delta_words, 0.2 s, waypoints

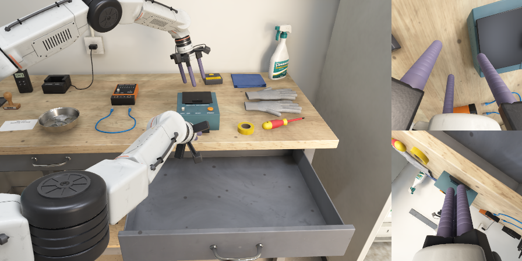R 1 555 823, 31 57 76, -22 82 -53, 8. L -7 516 1180, 26 96 -8, 1 -8 -100, 80. Camera 1516, 0 55 84, 100 0 0

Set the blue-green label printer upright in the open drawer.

R right 1 down 7 away 7 tipaway 0 close 8 L right 1 down 24 near 3 tipaway 1
